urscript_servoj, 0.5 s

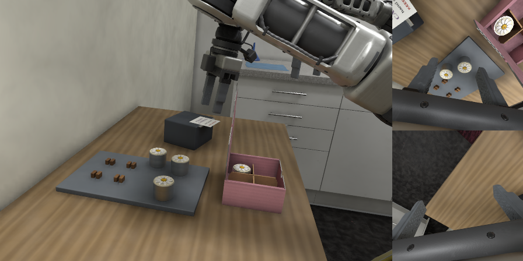R joints 115 34 -90 105 -67 98 -108, 389 -108 243, 0 0 -100, 0 100 0, 110. L joints 121 39 -115 102 -76 87 -55, 452 203 172, 6 16 -99, -93 37 0, 63. Torso joints 365. Base. Camera -68 733 374, 69 -64 -35, -66 -75 7
servoj([1.9991, 0.5987, -1.5775, 1.8312, -1.1663, 1.7023, -1.8827]) # right
rq_move(0) # right
servoj([2.1051, 0.6801, -2.0107, 1.7725, -1.3213, 1.5130, -0.9602]) # left
rq_move(109) # left
set_torso([0.365])
set_base([0.000, 0.000, 0.0000])

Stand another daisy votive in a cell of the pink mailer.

servoj([1.9999, 0.5989, -1.5770, 1.8299, -1.1652, 1.7037, -1.8836]) # right
servoj([2.0265, 0.8461, -2.1537, 1.7828, -1.4547, 1.4052, -0.8622]) # left
rq_move(103) # left
set_base([0.000, 0.000, -0.0003])
